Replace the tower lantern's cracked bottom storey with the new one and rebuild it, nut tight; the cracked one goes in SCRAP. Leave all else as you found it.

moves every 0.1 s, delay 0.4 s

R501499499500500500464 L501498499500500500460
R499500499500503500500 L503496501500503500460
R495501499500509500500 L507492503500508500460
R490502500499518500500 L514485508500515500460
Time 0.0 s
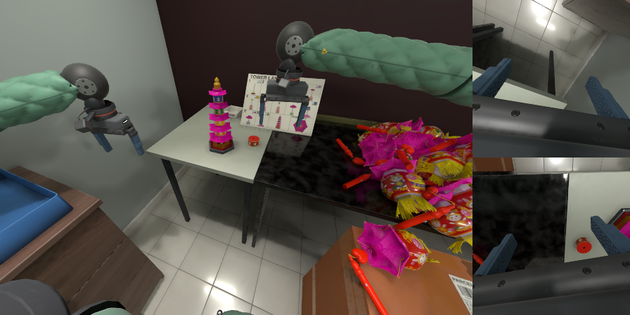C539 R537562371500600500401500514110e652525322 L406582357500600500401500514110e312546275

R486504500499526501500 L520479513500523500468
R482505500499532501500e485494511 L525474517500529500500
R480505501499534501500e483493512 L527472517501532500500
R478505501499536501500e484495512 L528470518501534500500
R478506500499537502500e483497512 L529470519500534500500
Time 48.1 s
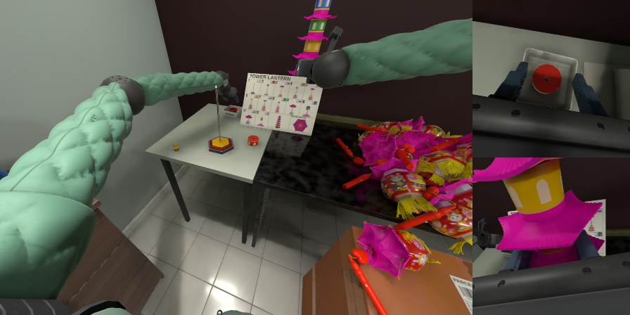C539 R565529420507514599600500493052e659489291 L493590512528574561591500458067e410534370

L494462465500494500500
L498467460500493500500e488475488
L503477455499493500500e490477488
L508490452499494500500e492484491
L513504452499495500500e495491494
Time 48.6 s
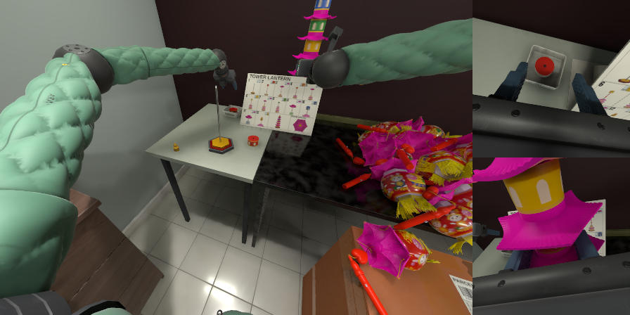C539 R565529420507514599600500493052e659489291 L489567497521574564595500468067e396516361

L517515453499496500500e499496498
L519522456499496500500e504500502
L520526459500497500500e507502504
L520527459500497500500
L519526458499497500500
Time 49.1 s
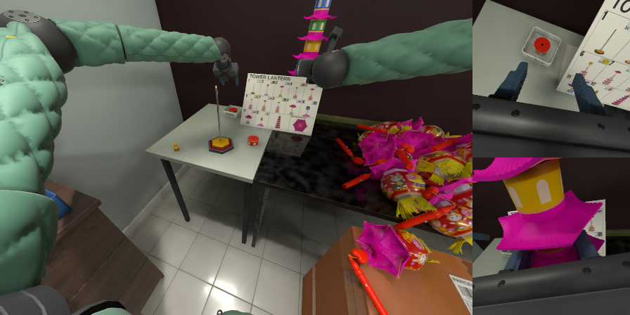C539 R565529420507514599600500493052e659489292 L493561473514574566598500480067e389505354

L519526458499497500500
L520526458499497500500
L520526459500497500500e518504509
L520525459500497500500
L519525459500497500500
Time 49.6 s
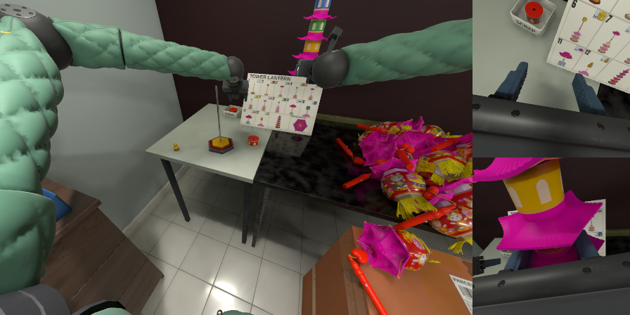C539 R565529420507514599600500493052e659489292 L504575450510574566599500486067e390505355

L518525460499497500500
L517523463499497500500
L514519468500497500500
L511513476
L505506488500499500500e512503505
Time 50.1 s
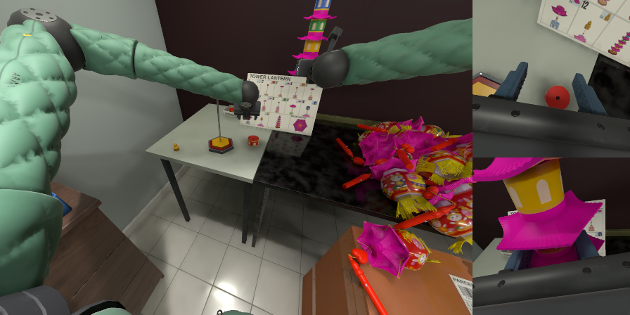C539 R565529420507514599600500493052e659489292 L515590428506574567600500492067e398507359

L501502494e508502503
hold
hold
hold
hold
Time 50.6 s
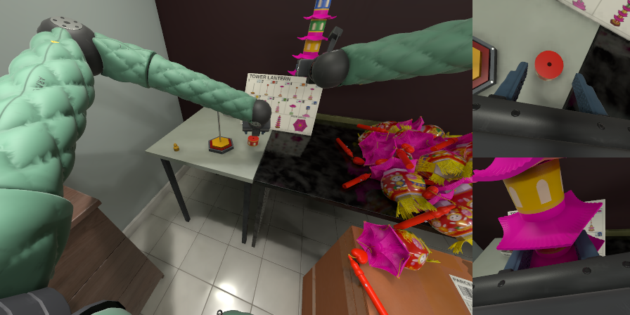C539 R565529420507514599600500493052e659489292 L522598416503574567600500495067e404508362

L499506502500500500513
L499513505
L499522509
L499525512
L499523513
L499518513
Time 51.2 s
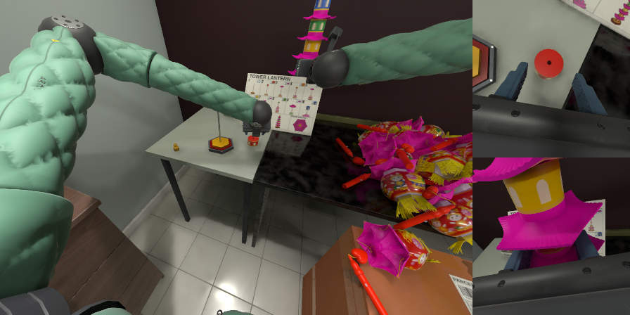C539 R565529420507514599600500493052e659489292 L522600417503574567600500496075e405510363

L500513512
L500510509
L500505505
hold
L499498499
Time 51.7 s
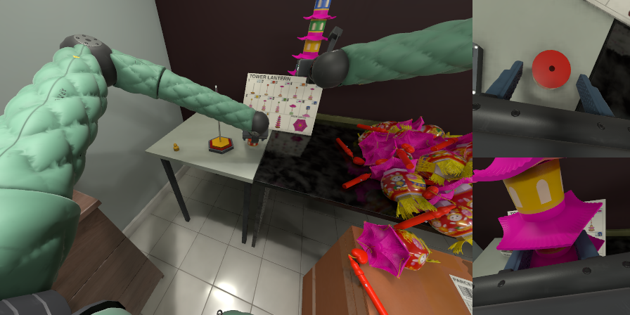C539 R565529420507514599600500493052e659489292 L522612424503574567600500496080e407518366

hold
hold
hold
L499499500500500500460
L499499499500500500460
L499498499500500500460
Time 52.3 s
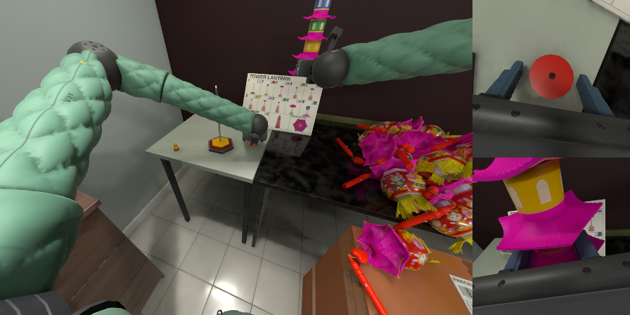C539 R565529420507514599600500493052e659489292 L522614426503574567600500495080e408519366

L499498499
L499498499500500500460
L499499499500500500490
L499494499500500500490e504499501
L499487499500500500490e502494499
L499475499
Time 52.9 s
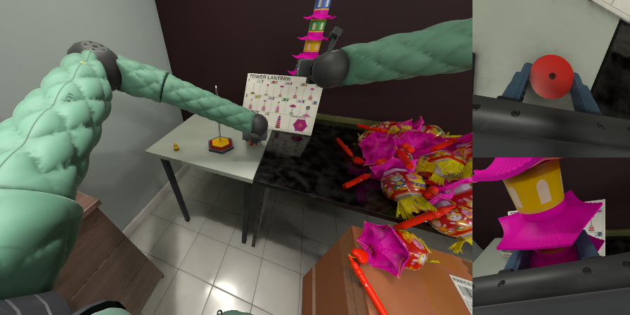C539 R565529420507514599600500493052e659489292 L522614426503574567600500495055e408519366

L498463499
L497454500
L496448500e494479491
L495449499e494477490
L495447499e493477489
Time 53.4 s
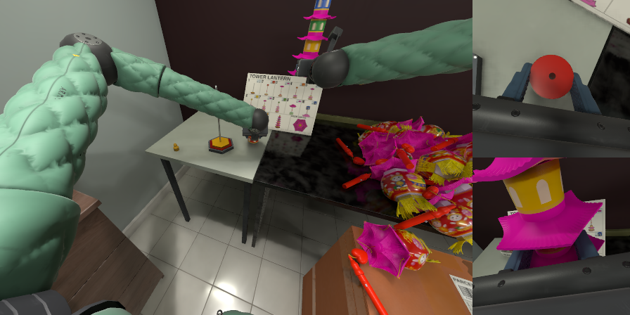C539 R565529420507514599600500493052e659489292 L521605426503574567600500495055e406513364

L493448499e493481489
L493446499e492481488
L493447499e494483489
L493447499e495483489
L493449499e496485490
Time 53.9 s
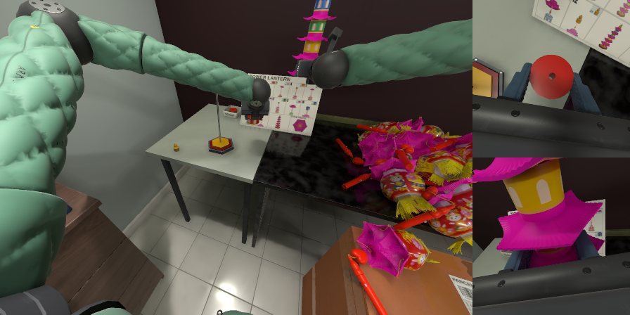C539 R565529420507514599600500493052e659489292 L519577426503574567600500495055e401499357

L493448499e496485490
L489449498e493487489
L481450497e487489487
L470459495e478494486
L460470493e469500485
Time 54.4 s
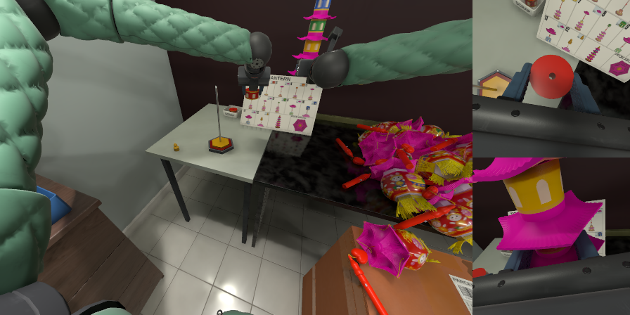C539 R565529420507514599600500493052e659489292 L516549426503575567600500495055e396487349

L452483492e463507484
L450492492500499500500e461512484
L453499492e464514485
L458501493e468514486
L471508494e478514493
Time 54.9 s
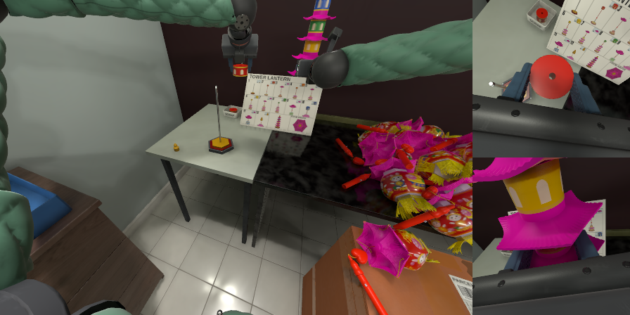C539 R565529420507514599600500493052e659489292 L499530423503574567600500495055e380484338

L485518496e489513501
L495523499e497511506
L499520499
L500513499
L500509498
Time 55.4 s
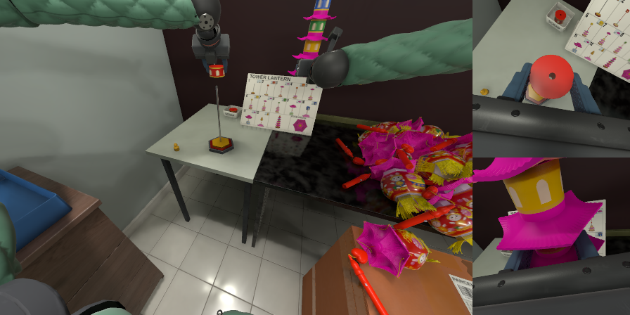C539 R565529421507514599600500493052e659489293 L480534420503574567600500496055e364490331

L500506498
hold
hold
hold
L500506499
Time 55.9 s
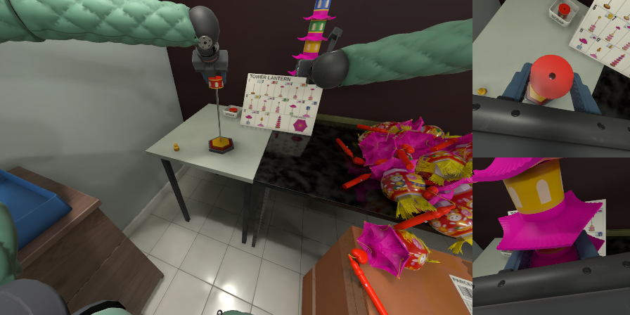C539 R565529420507514599600500493052e659489292 L480542420502574567600500496055e363493332

L500515499
L500526499e503510509
L500535499e503514511
L500543499e503519514
L500547499e504521515
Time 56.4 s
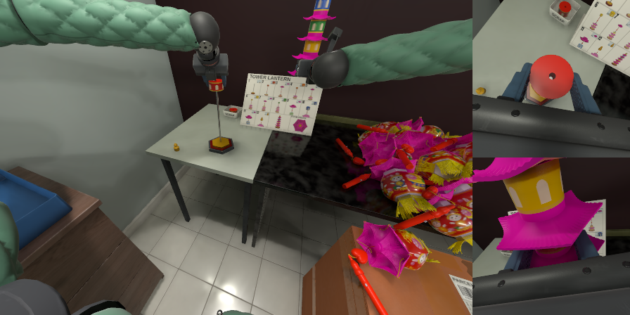C539 R565529421507514599600500493052e659489292 L480546420502574567600500496055e363495333

L500547499e504521515
L500548499e505523516
L500548499e506523516
L500547499e506523515
L500548498e507526516
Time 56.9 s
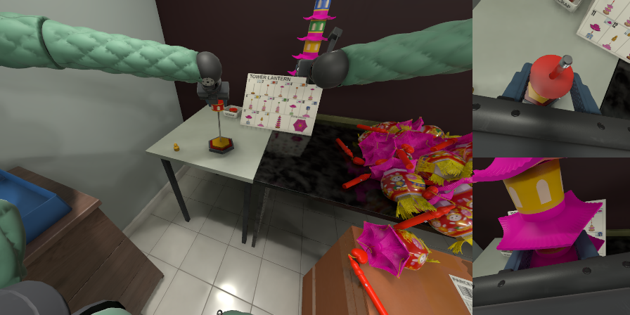C539 R565529421507514599600500493052e659489292 L480570420502575567600500496055e363503338

L500545498e507524515
L500539499e506521513
L500529499e507517511
L501519499
L501512499
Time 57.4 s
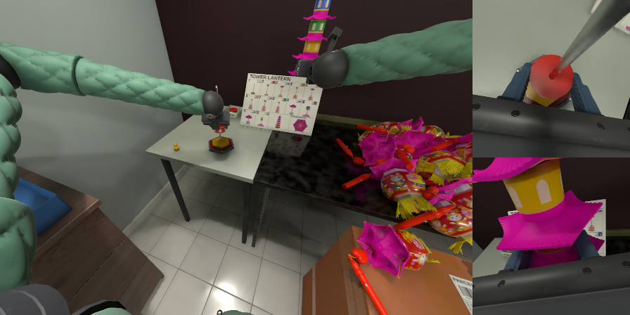C539 R565529420507514599600500493052e659489292 L480597420502574567600500496055e365515345

L500505499
hold
hold
L500499499500500500519
hold
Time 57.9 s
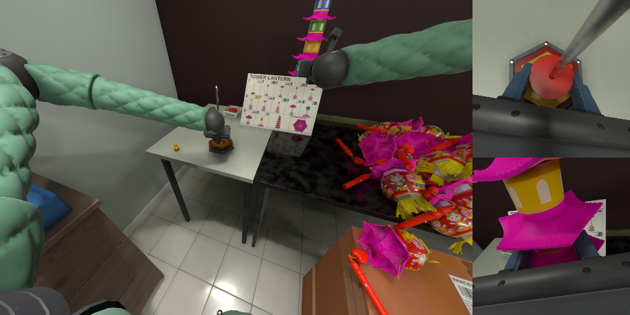C539 R565529420507514599600500493052e659489292 L480608420503574567600500496055e366521347

hold
hold
L499495496
L499489490
R497498498 L498480483
R492498498 L496472475499499500500
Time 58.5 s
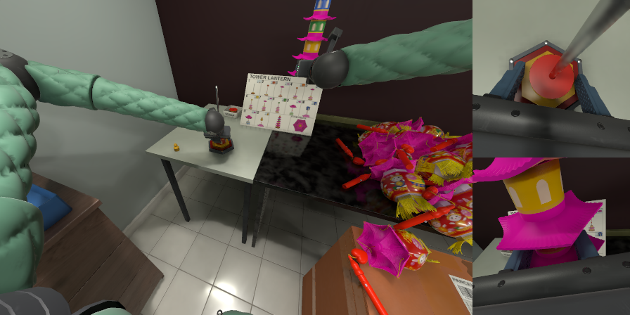C539 R565529420507514599600500493052e659489292 L480608420503574567600500496074e366521347

R485498499 L490472475497495500500
R478499500e482496519 L482480481494491500500e494488491
R470499501e475493524 L476489488492488500500
R462499500500501500500e469492529 L472495495490486499500
R454499500e463491533 L469499497489485499500
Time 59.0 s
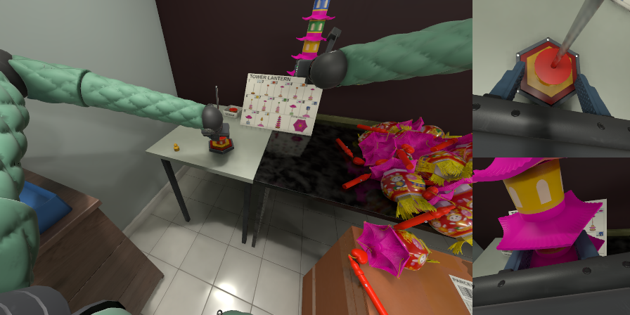C539 R563529420507514599600500493052e657488295 L479599412502575566600500498074e362516342

R450499500501501500500e458491534 L469499497489484498500
R449499500501502500500e455492535 L470499496490484497500
R449499499e454494534 L471499497490484497500
R449500499500501500500e453495532 L472500498490484497500
R451499500500501500500e453497529 L474501499490485496500
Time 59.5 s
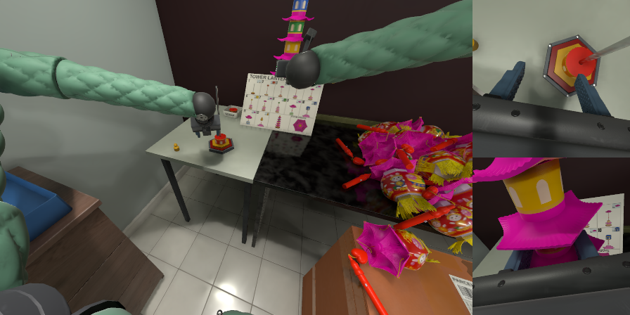C539 R543529421508515599600500491052e640482307 L465596407489585551598500522074e356514336

R451499500500501500500e453499527 L475501499491485496500
R449499500500501500500e451501527 L474501500491484495500
R450499499500501500500e450502525 L475502501491484494500
R453499499501501500500e452503522 L476503502492484494500
R457499499501501500500e456505519 L477503503493484494500
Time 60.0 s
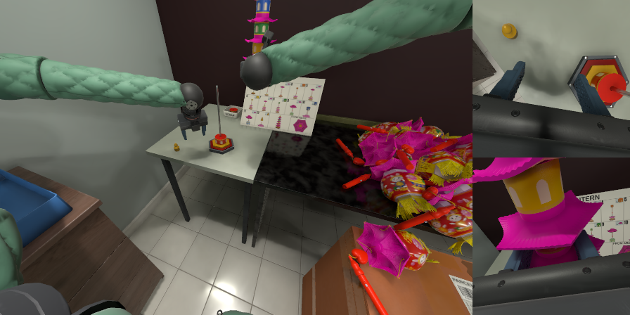C539 R515530421511514598599500489052e616477322 L449597406483594530587499550074e349517331

R465499500e462506516 L478503503493485493500
R472500499e469507514 L479503503493485492500
R480503499e476509512 L479502503494486493500
R488510499500501500500e482512512 L483502503495488494500
R497515499e489514512 L489501502497492495500
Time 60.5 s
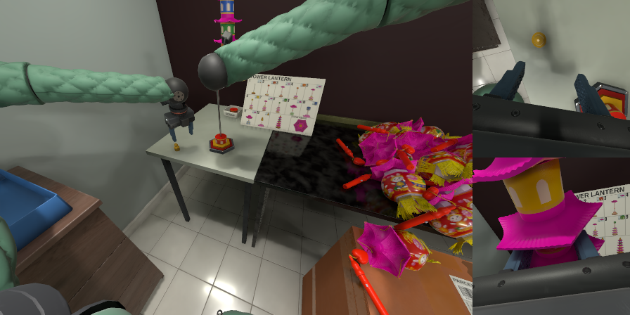C539 R490531421514514598599500486052e593476330 L436599407489599511568500574074e343522325

R500516498e493513511 L494500501499495497500
R501513498e494511509 L498499499
R501509499e495510508
R501508499e496510507
R501505499e496509506
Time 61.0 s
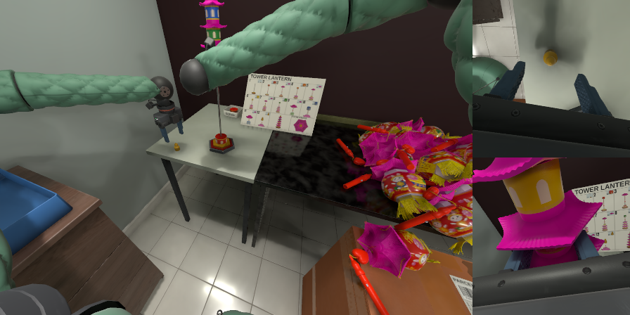C539 R482537421515514598599500485052e586480334 L427601409500600500550500586074e338526320

Re497507505
hold
R501498498
hold
hold
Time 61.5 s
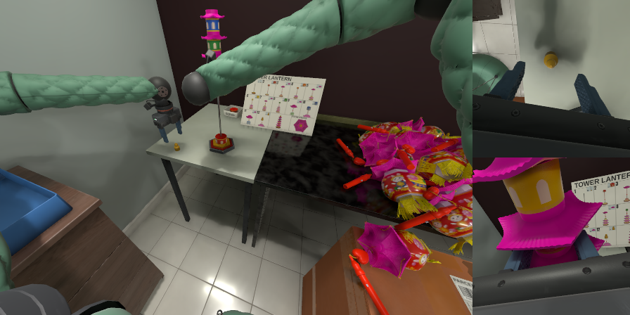C539 R482541421515514598599500485052e585482336 L426601409500600500550500587074e338526320

hold
R502498499 L502498499
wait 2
R501498498
hold
R501499499 L501498499500500500474
R501504499
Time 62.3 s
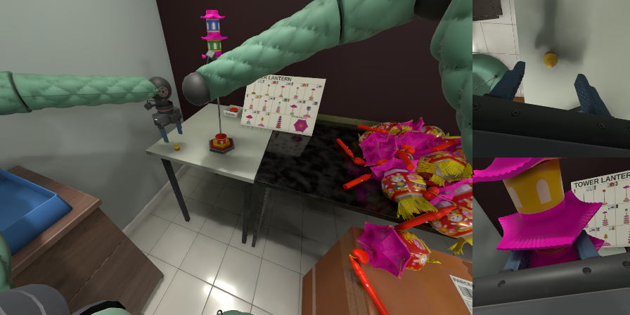C539 R482542421515514598599500485052e585482336 L426601409500600500550500587074e338526320

R501510498
R501519498e493514510
R501526499e492517512
R501532499e491522515
R501536498e491525516
R501536498e490525515
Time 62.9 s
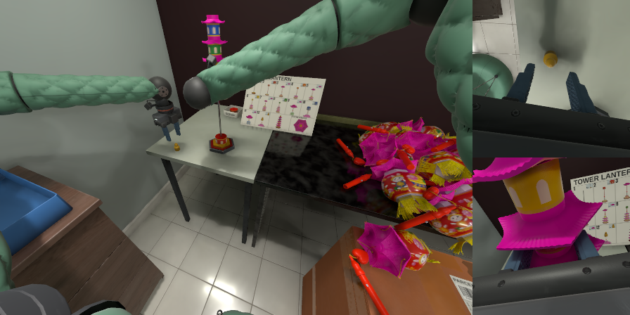C539 R482547421515514598599500485052e585484338 L427601409500600500550500587048e338526320

R501536499e490526515
R501535498e490526514
R501535498e489527514 L500499499
R501536499e489528514 L501505498
R500536499e489528513 L501511498
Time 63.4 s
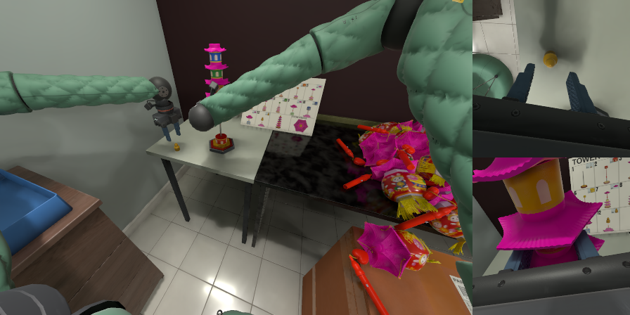C539 R482567421515514598599500485052e581495344 L427601409500600500550500587048e338526320

R501536499e490529512 L501517498
R500533499e490527511 L501520498
R501525499e492523509 L501520498
R501519498e493519507 L501519498
R501513498e494516506 L501517499
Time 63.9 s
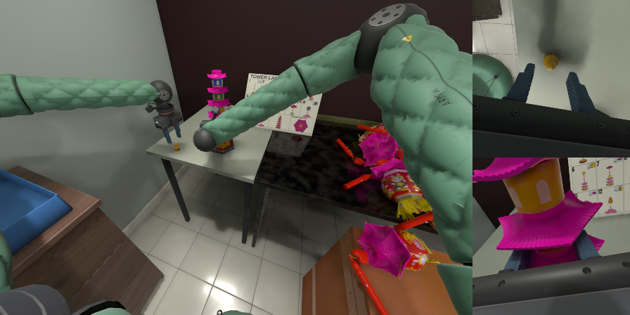C539 R482587421515514598599500485052e577507350 L427606409500600500550500587048e338528321

R501509498e495513505 L501513499
R501504499e496509503 L500507499
hold
hold
hold
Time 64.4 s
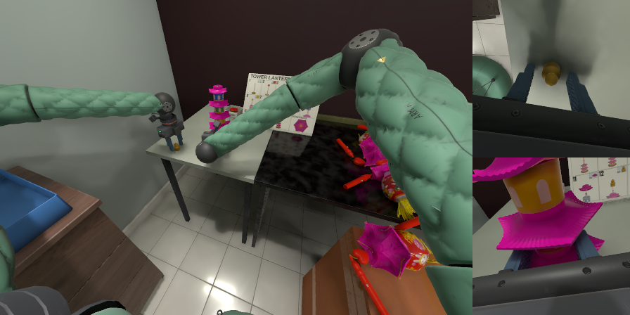C539 R482598421515514598599500485052e575514352 L427617409500600500550500587048e339531323

R500499499500500501522 L501498499500500500460
L501498499500500500460
R501498499 L501498499500500500460
L501498499500500500474
R501498497 L501497499
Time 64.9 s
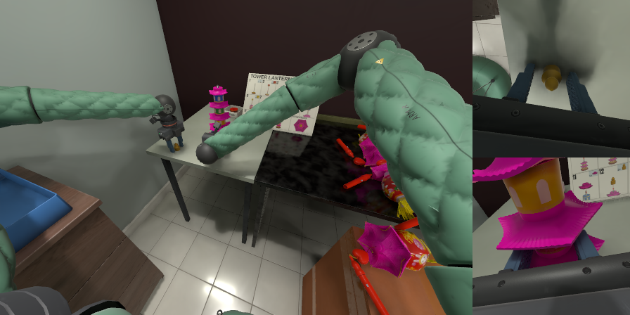C539 R482599421515514598599500485053e574514352 L427617409500600500550500587047e339531323

R500498491 L501490499
R498496483 L500480499500498500500
R496494471e493498500 L500466499500493500500
R495492461e492496500 L501456498500487500500
R497491455e494497500 L501454498500478501500
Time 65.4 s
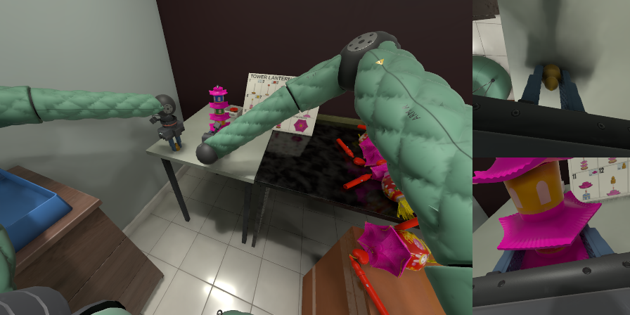C539 R482598420515514598599500485074e575514352 L427616409501600500550500587025e339531322

R501489451e487483495 L501455499500469501500
R511486454e489472490 L501458500500465500500
R520483457e502475490 L500458499500463500500
R526484461e514484492 L501459499499463500500
R526485466e508479490 L502459500499463500500e506484501
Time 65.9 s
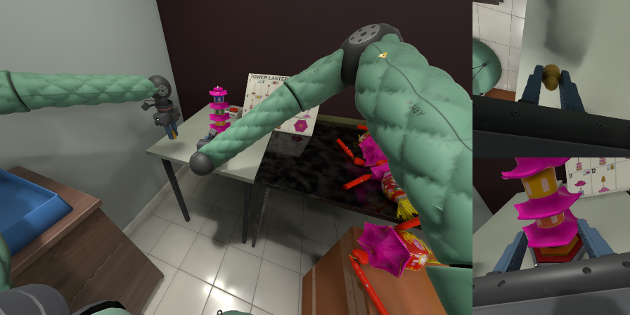C539 R480595399514514598599501486074e571508351 L427595409500600500518500598025e338524320

R520488475e496474488 L501459500500463500500e506483500
R512491483e495481491 L500459498500463500500e506483500
R506495491 L499461498500464500500e507485501
L500461500500464500500e508484501
L502460500500464500500e509482501
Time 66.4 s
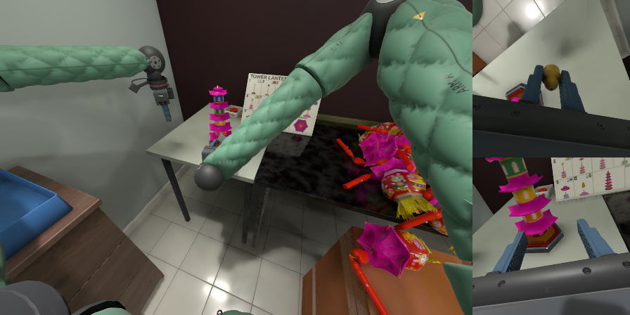C539 R492588380514514598599501486074e574493344 L427573409500600500450500587025e339515317

L503460499500464500500e509482501
L504461499500463500500e511482503
L508465499500463500500e513482505
L514470501500464500500e517480507
L520475502500464500500e520479509
